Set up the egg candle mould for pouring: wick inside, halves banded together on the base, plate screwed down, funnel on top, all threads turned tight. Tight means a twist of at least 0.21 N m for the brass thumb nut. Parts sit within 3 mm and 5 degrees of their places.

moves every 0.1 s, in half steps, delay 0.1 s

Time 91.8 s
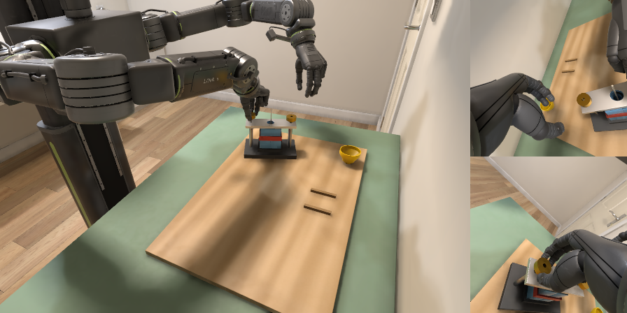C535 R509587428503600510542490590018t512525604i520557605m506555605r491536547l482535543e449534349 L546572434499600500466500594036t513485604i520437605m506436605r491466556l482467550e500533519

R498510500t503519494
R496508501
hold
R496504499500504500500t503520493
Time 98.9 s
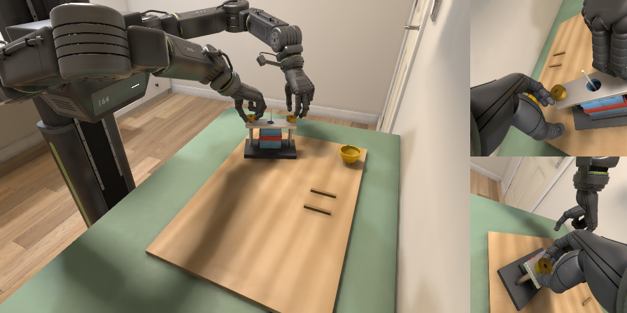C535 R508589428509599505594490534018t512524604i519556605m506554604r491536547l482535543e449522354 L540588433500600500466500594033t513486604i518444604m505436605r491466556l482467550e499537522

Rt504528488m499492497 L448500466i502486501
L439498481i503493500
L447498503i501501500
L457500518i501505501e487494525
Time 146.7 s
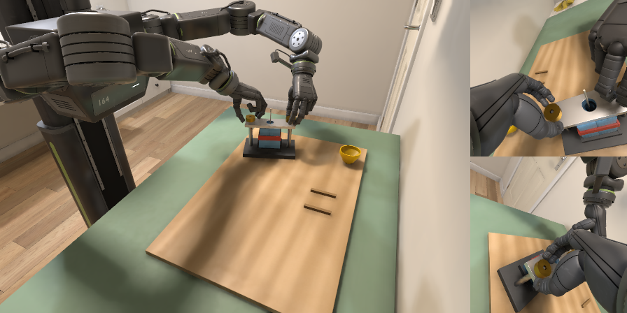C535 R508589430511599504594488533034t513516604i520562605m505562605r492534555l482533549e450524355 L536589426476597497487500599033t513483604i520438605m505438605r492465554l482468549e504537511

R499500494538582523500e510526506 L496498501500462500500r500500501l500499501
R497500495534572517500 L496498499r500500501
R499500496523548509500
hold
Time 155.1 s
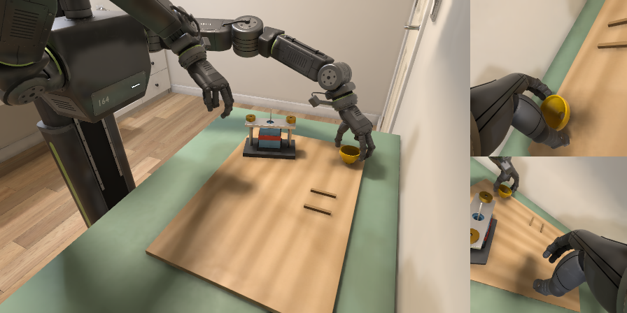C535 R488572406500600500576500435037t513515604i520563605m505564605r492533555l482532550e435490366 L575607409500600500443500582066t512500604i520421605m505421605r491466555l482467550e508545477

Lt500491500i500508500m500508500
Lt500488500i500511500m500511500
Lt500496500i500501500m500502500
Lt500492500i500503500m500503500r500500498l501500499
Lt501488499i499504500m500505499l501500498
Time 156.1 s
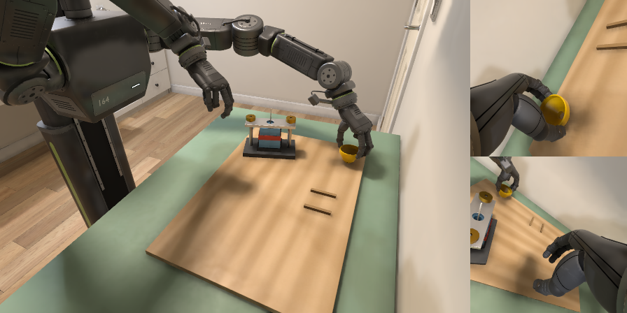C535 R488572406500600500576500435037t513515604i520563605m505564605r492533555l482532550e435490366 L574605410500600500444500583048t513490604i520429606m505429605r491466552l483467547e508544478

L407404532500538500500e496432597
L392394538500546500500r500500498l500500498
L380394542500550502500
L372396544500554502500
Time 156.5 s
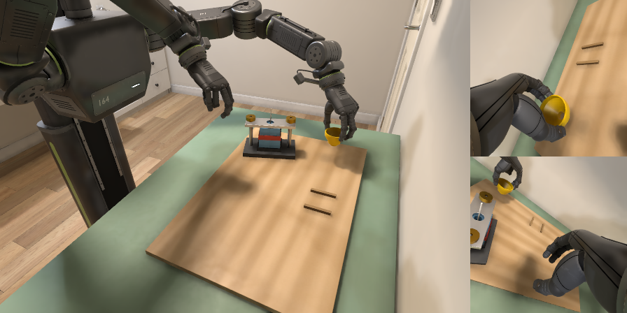C535 R488572406500600500576500435037t513515604i520563605m505564605r492533555l482532550e435489366 L561592414501600500460500592047t512490605i520430606m505430605r492466550l482467545e507534493

L365406546500556502500i499505499r500499498l500499499e474466589
L361416548500560502500
L361430548500560502500
L370446544500556502500
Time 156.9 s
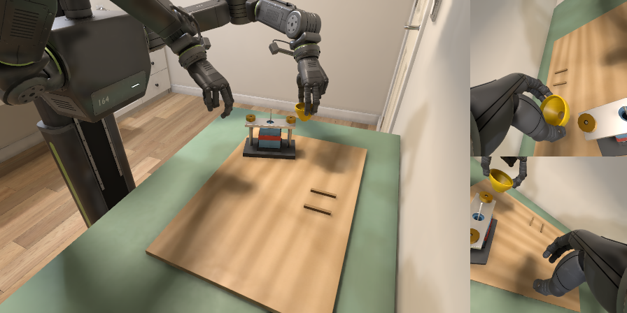C535 R488572406500600500576500435037t513515604i520563605m505564605r492533555l482532550e435489366 L541576421501600500489500599047t512490605i520430605m505430605r492466548l482466544e503527509

L401468534500542502500
L435488522503528503500
L465502510
L484508503
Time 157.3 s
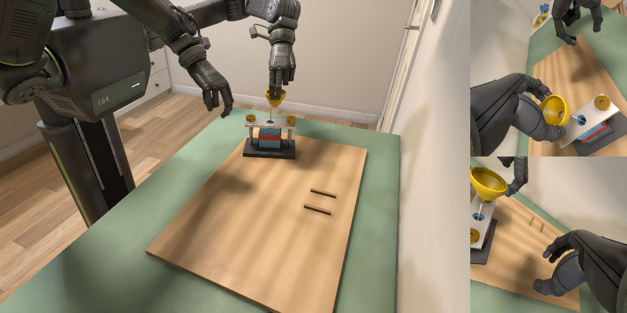C535 R487572406500600500576500435037t513515604i520563605m505564605r492533555l482532550e435490366 L524570428501600500515500599047t512490605i520430605m505430605r492465548l482466544e500527518

L494506499500502502500r500499499l500499499
hold
L496500501
hold
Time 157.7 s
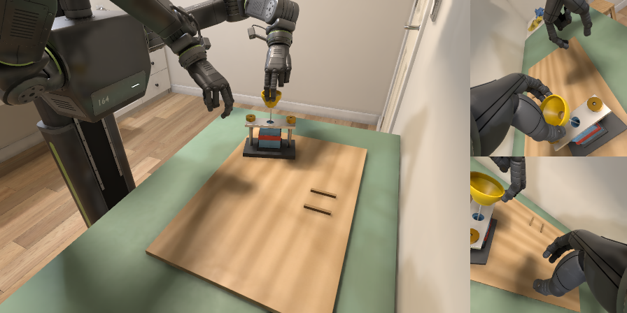C535 R488572406500600500576500435037t513515604i520563605m505564605r492533555l482532550e435489366 L522571428500600500517500598047t512490605i520430605m505430605r492465547l482465543e500528518

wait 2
L498502498501500496500e500494498
L496508501500500492500e498492500
L494522501499500486500
L492534502499500484500
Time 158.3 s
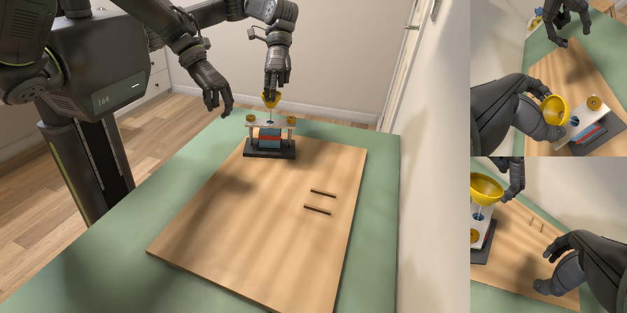C535 R488572406500600500576500435037t513515604i520563605m505564605r492533555l482532550e435490366 L522572428501600501517499598047t512490605i520430605m505430605r492465547l482465543e499528519

L490544500496500482500
L490544500496502482500
L492536500497502486500
L494524499498500490500
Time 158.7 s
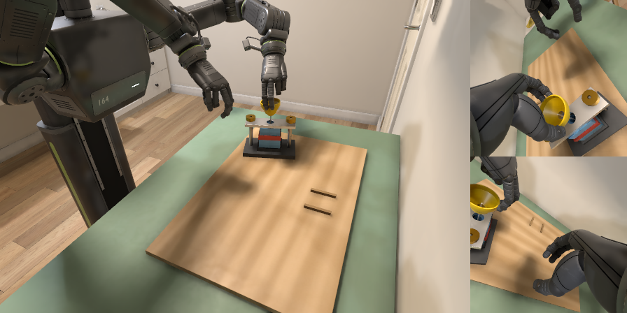C535 R488572406500600500576500435037t513515604i520563605m505564605r492533555l482532550e435489366 L521578428511599499517499598047t512490605i520430605m505430605r492464547l482465543e499529521

L496514499
hold
hold
L498500498
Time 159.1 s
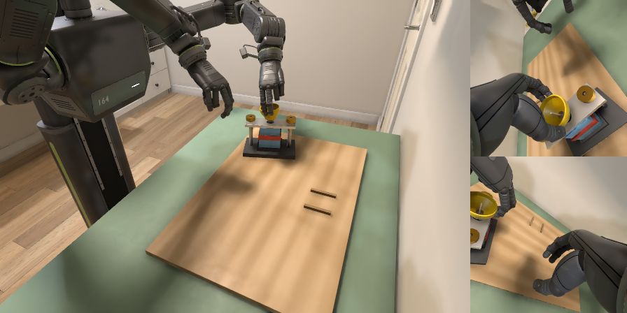C535 R488572406500600500576500435037t513515604i520563605m505564605r492533555l482532550e435489366 L521582428515599498517499598047t512490605i520430605m505430605r492464547l482465543e498530522

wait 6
L498502498
L498506500502500498500
L498506500
L496506501
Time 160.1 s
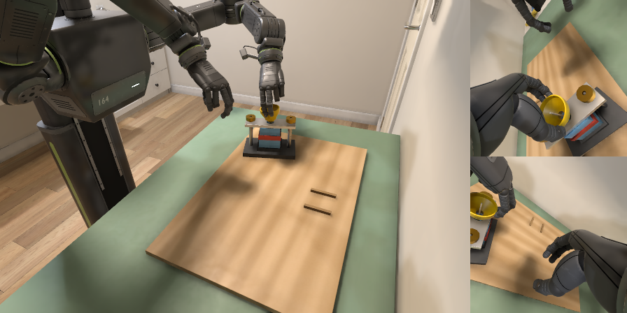C535 R488572406500600500576500435037t513515604i520563605m505564605r492533555l482532550e435489366 L521582428515599498517499598047t512490605i520430605m505430605r492465547l482465543e499530522

L494504499
L494502499500500500500
L496500499501500506500
L500500498503500512500
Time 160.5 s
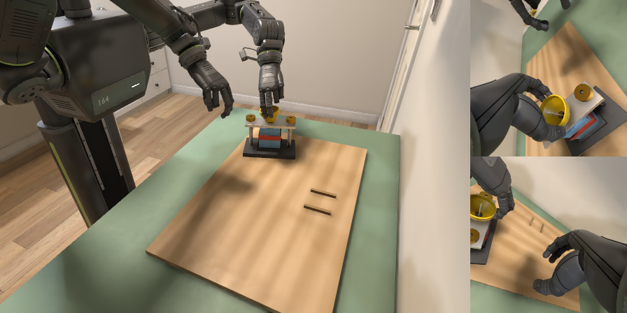C535 R488572406500600500576500435037t513515604i520563605m505564605r492533555l482532550e435489366 L521583429516599499517498598047t512490605i520430605m505430605r492465547l482465543e499531522

L503500497503500516500
L505502497502500518500
L506504499501500514500
L504504499500500510500
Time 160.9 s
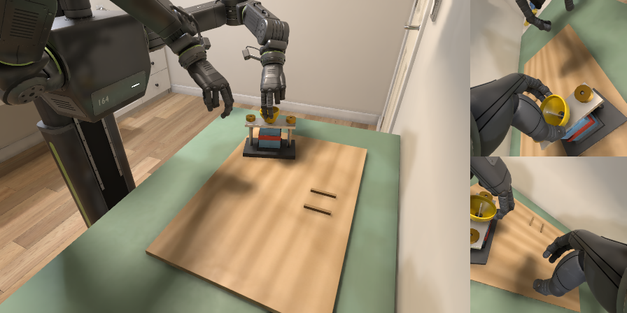C535 R488572406500600500576500435037t513515604i520563605m505564605r492533555l482532550e435489366 L521584428508600500517498598047t512490605i520430605m505430605r492464547l482465543e500531520

L502506500
L500506498
hold
hold
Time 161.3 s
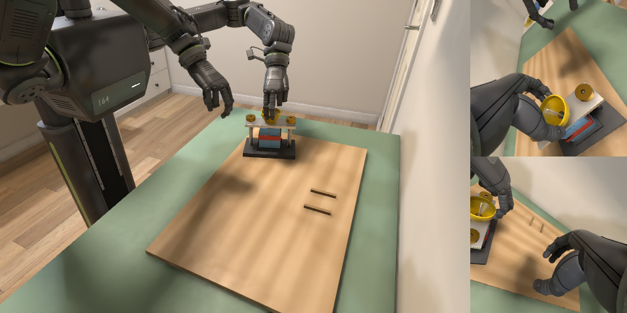C535 R488572406500600500576500435037t513515604i520563605m505564605r492533555l482532550e435489366 L522585428503600500518499598047t512490605i520430605m505430605r492465547l482465543e500532519

hold
Lt500494499i500503500m500503499
Lt501500500i500500501m500501500
L498498498t500501500i500499500m500499500
Lt500501500i500498500m500498500
L496488501t500502500i500498499m500497500
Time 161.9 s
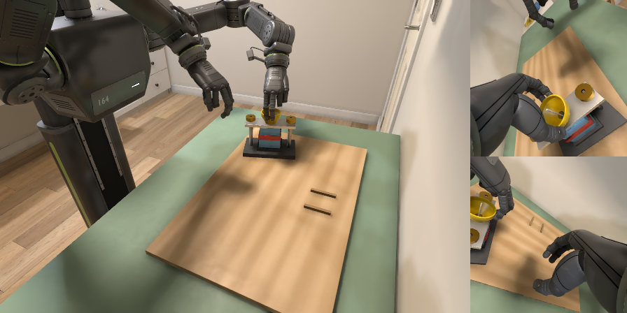C535 R488572406500600500576500435037t513515604i520563605m505564605r492533555l482532550e435489366 L522585428503600500517499598050t513492604i520429606m505429605r492465547l482465543e500533519

L494476501t500503500i500497500m500497500
L485452507t500506500i500495500m500495500r500500502l500501503e492480510
L476430513i500496500m500497500r500501503e487470515
L465408520r500502507l501502505e481464525
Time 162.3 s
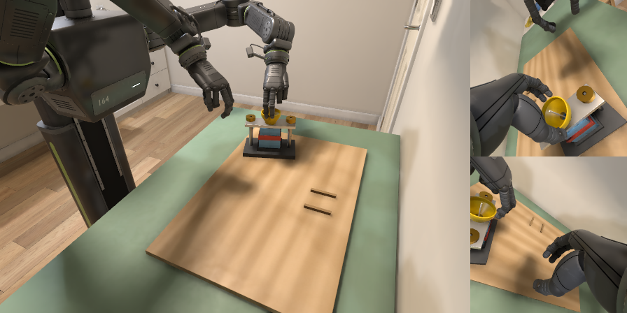C535 R488572406500600500576500435037t513515604i520563605m505564605r492533555l482532550e435489366 L522582429503600500517499598057t512495604i520425605m505425605r492465547l482465543e500531520

L456394526r500501505l500500503e477464527
L455394526l500500502
L458402523r500500502l500500501
L467426517l500500501
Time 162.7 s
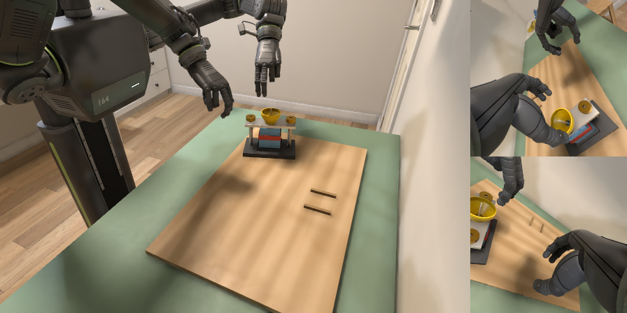C535 R487572406500600500576500435037t513515604i520563605m505564605r492533555l482532550e435489366 L516566432504600500517499598062t512498604i520423605m505424605r492466553l482466548e496526524

L478448511r500500502
L487472507l500500501
Ll501501501
Ll501501501
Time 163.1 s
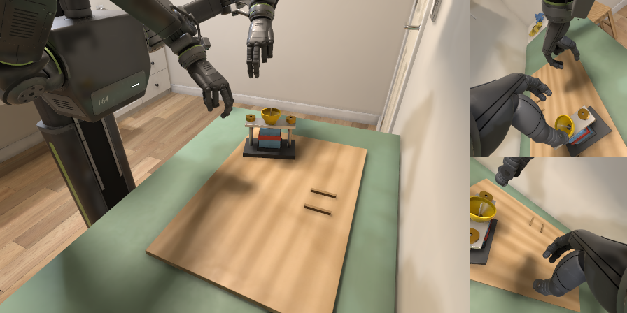C535 R488572406500600500576500435037t513515604i520563605m505564605r492533555l482532550e435489366 L512556435504600500517499598062t512498604i520423605m505424605r492466555l482466549e494523527

hold
hold
hold
hold
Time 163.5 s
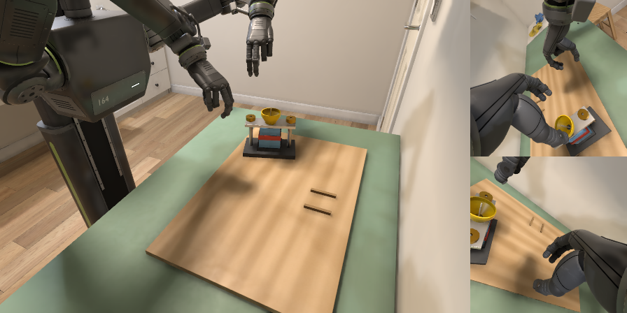C535 R488572406500600500576500435037t513515604i520563605m505564605r492533555l482532550e435489366 L512556435504600500517499598062t512498604i520423605m505424605r492466556l482467550e494523527

hold
hold
hold
hold
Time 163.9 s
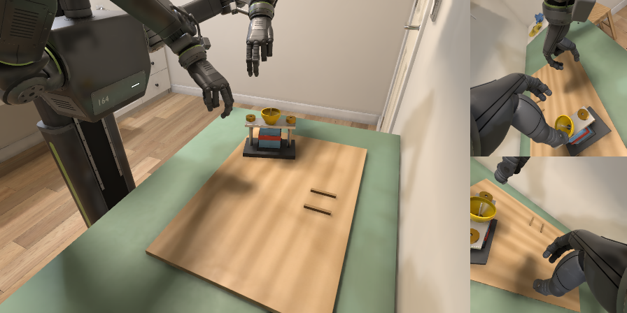C535 R488572406500600500576500435037t513515604i520563605m505564605r492533555l482532550e435489366 L512556435503600500517499598062t512498604i520423605m505424605r492466556l482467550e494523527

done
